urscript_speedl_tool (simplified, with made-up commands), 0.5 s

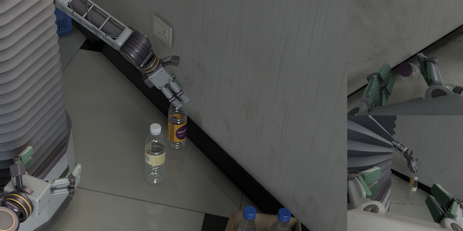R -248 840 923, 31 7 95, 94 12 -32, 112. L 46 970 1408, 57 81 17, 27 1 -96, 66. Camera 1184, 2 60 80, 100 -3 0

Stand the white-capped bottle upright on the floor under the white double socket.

right: speedl(in_tool([0.000, 0.000, 0.000, 0.00, 0.00, 0.00]), a=5)
right: rq_move(0)
left: speedl(in_tool([0.013, 0.007, -0.084, -0.02, 0.00, 0.03]), a=5)
left: rq_move(104)
